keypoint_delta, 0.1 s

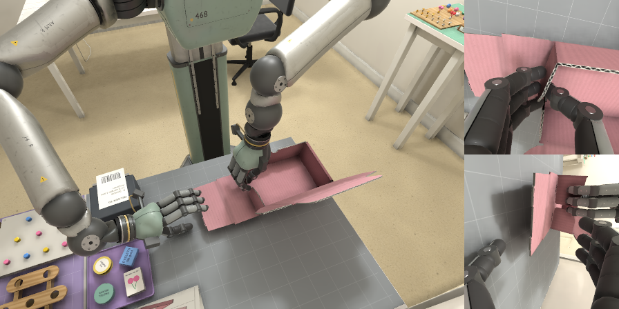R -114 616 317, 82 40 41, 36 -92 17, 93, tips 0 -57 145, 23 54 147, 0 54 147, -23 54 147. L 24 603 412, -14 99 -6, 89 16 44, 0, tips 0 9 144, 23 -3 145, 0 -7 147, -23 -3 145. Base. Camera 686, -2 77 64, 100 2 0

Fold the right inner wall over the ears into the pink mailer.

R512502504505493501498499499t500500500i500500500m500500500r500500500 L499500497499500500500500499t500493497i500502499m500507497r500500500
